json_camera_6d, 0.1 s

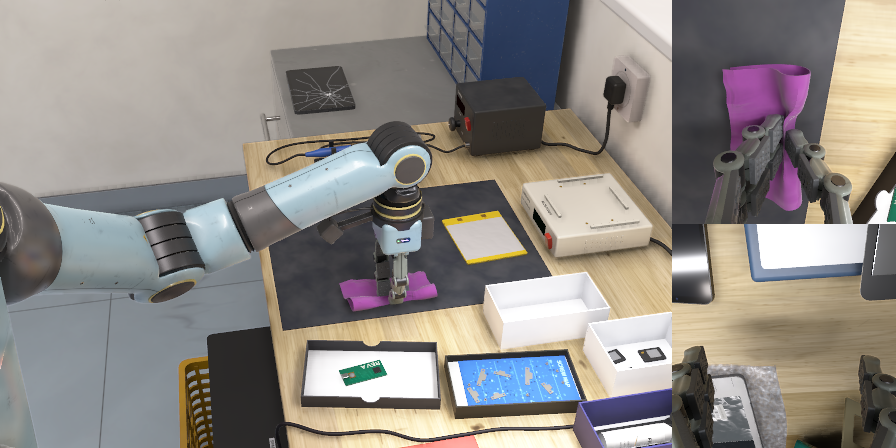R 328 485 520, -1 81 58, 14 58 -80, 104. L 82 99 1166, 2 81 59, 20 58 -79, 2. Camera 781, -3 -81 -59
{"right": {"position": [0.328, 0.485, 0.520], "rotation": [0.989, -0.075, 0.124, 0.145, 0.579, -0.802], "gripper": 0.104}, "left": {"position": [0.082, 0.099, 1.166], "rotation": [0.980, -0.130, 0.149, 0.198, 0.576, -0.793], "gripper": 0.002}}

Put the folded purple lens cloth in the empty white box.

{"right": {"position": [0.327, 0.485, 0.520], "rotation": [0.989, -0.075, 0.125, 0.145, 0.579, -0.802], "gripper": 0.104}, "left": {"position": [0.083, 0.095, 1.166], "rotation": [0.980, -0.131, 0.150, 0.198, 0.578, -0.792], "gripper": 0.002}}
